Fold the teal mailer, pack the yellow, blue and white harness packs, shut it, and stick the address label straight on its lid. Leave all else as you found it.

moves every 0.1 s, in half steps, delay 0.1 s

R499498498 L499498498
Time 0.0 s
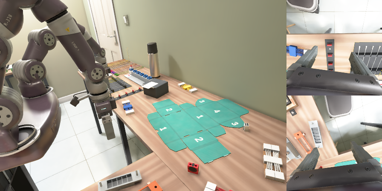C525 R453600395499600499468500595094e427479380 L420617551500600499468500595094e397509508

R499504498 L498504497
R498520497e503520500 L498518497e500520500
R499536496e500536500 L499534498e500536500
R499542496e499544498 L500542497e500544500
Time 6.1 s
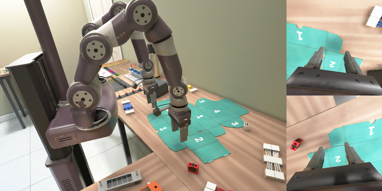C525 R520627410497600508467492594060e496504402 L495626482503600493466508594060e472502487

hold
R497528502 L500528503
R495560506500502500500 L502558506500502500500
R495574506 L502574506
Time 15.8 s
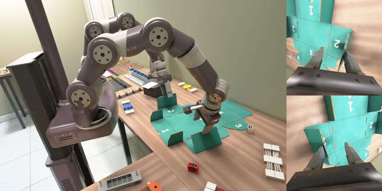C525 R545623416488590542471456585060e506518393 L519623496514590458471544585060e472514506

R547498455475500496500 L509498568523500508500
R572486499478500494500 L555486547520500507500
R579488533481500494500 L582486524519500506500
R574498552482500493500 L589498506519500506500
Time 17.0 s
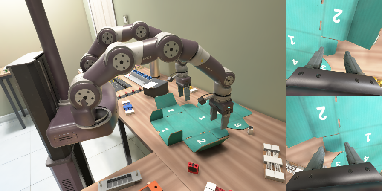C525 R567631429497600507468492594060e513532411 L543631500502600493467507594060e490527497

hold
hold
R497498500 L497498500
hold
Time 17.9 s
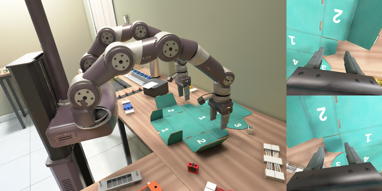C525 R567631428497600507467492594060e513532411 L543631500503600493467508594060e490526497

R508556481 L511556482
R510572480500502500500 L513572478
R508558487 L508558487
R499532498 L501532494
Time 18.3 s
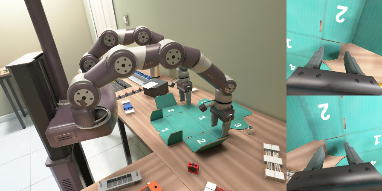C525 R568640426497600507468492594060e516540410 L545640497502600493468508594060e493534496

R492510509500500497500 L498512491
R490506513 L499510486
R492506513 L502510479
L503500478490498497500
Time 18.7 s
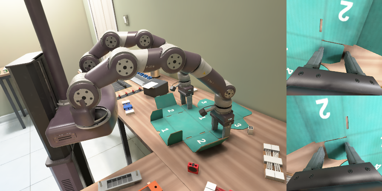C525 R568644426498600507468493594061e516542411 L545643496503600494468506595062e495537494

L502484483481500494500
L500468487471500491500
L504452485467500489500
L506448478466498488500
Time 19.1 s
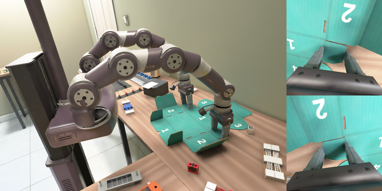C525 R568644427498600506468494595061e516543411 L546640493505599484469517594062e493535496

L509450468466500488500
L511456462467500489500
L514466455467500489500
L516480448474500492500
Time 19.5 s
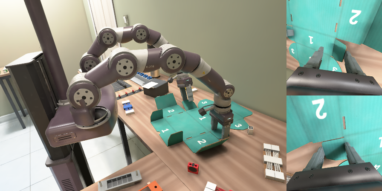C525 R568644427498600506468494595062e516543411 L547630490513592463471539587062e490530501

L517494442484500495500
L517512442492500499486
L513530453494500499500
L508548467496500498476
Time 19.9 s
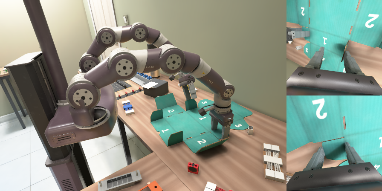C525 R568644427499600506468494594061e516543411 L551624480516588454472548583056e490529499

L502558483
L505548486
L503544488
R495506506 L502536489499500498500
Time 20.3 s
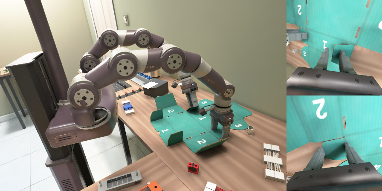C525 R568644427498600506468494595061e516543411 L552634475516587453472549582032e493537496

R494506512 L501522494
R492496516510500503500 L498510501
R492480516519500506500 L498508501
R494464515527500510500
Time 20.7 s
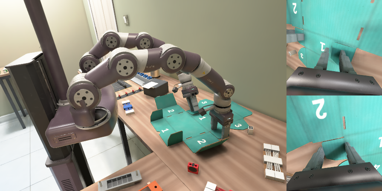C525 R568644427498600507468492594062e516542411 L553639474516587453472550582033e494540496

R492454516533500511500
R491452524534500509500
R487454532534502505500
R484458539531502502500
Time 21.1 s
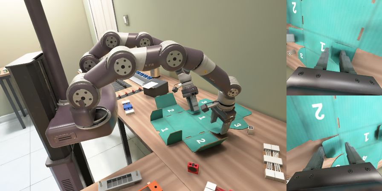C525 R567635429492596526469472591062e516538406 L553639475516587454472549583033e494540496

R482466546531504502500
R481480552525502504500
R479494556
R479512553508500507486
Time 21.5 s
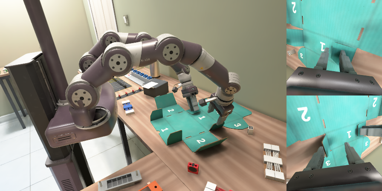C525 R565626436493590543471456585060e514532404 L553639475517587454472549583033e494541496

R482528543
R489540528506498505486
R492554516
R495550514504498502500
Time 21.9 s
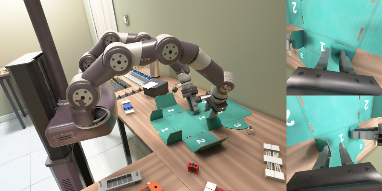C525 R561629445489588546472453584031e515535408 L553639475517587453472550582032e494541496

R492546513502498503500
R494536512
R496522505
R500498500 L495496496
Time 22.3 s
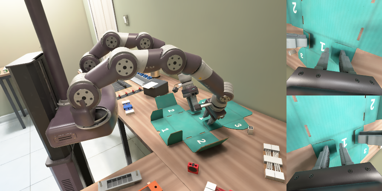C525 R561639448486587547472451583031e516544409 L553639474517587453472550582032e494541496

R499474498 L494478499
R501454492492500496514 L495462504505500504513
R502448486482500493500 L493454510520500507500
R503448480473498490500 L489454516530500510500
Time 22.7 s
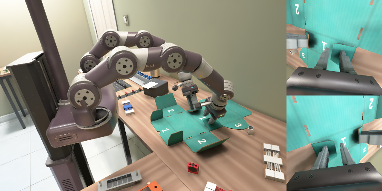C525 R561635447488588545472453584046e515540409 L553636475515588454472548583045e493537496

R505452474469500488500 L488456521533500511500
R505456466466502485500 L490460527534500512500
R500462463466502485500 L491462532537500513500
R491468457466502485500 L491472539537500513500
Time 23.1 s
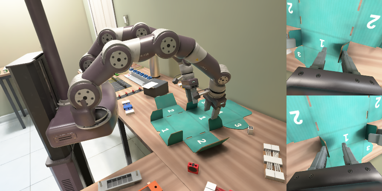C525 R562625442496596526469474591045e511528412 L551627479509596475469527591045e492527491

R478478454465500483500 L495488546536500511500
R477488462473500487500 L497502540527500510500
R486496481485500494500
R495498494 L499500506506500501500
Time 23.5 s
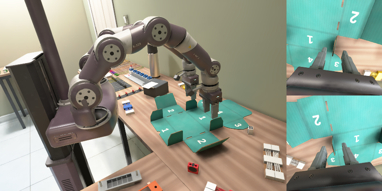C525 R560621433506600505468497595045e505518414 L550624487501600498468503595045e493526488

hold
hold
L497518500
L497538500
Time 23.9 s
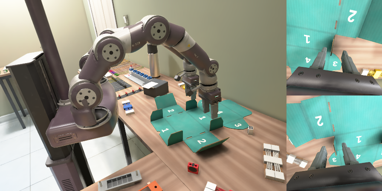C525 R559621433507600503468500595045e504518415 L550624488500600500468500595045e493526488

L499550498
L500546500500500500460
L500528500500500500460
L497508500499500498475
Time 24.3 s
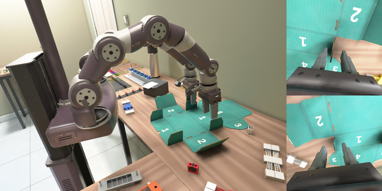C525 R559621433507600502468500595045e504518415 L550633488500600500468500595025e495533488

hold
L494504502500500497500
L491500502501500484500
L486496501500500470500
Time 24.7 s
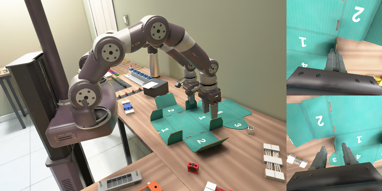C525 R559621432507600503468500595045e504518415 L550634487501600499468501595003e495533488

L481494502500502463500
L481494502499504461500
L482496499499504461500
R500502500 L483496498503504463500
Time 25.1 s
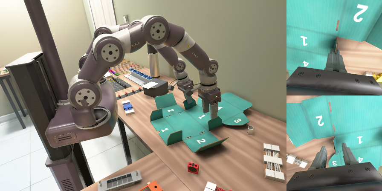C525 R559621432507600503468500595045e505518415 L548632487525597498470509595003e488524488

R500520500 L480498497508502464500
R499538498 L480498497511500464500
R499548498 L479500496512500466500
R499544498500500500460 L482500496513500470500
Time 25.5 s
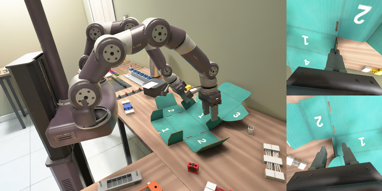C525 R559625433507600502468500595045e506521415 L545630487550586502474513596003e480521487

R500528500500500500460 L488502497508500481500
R500510500500500500460 L493504498
R498500501500500500484
hold
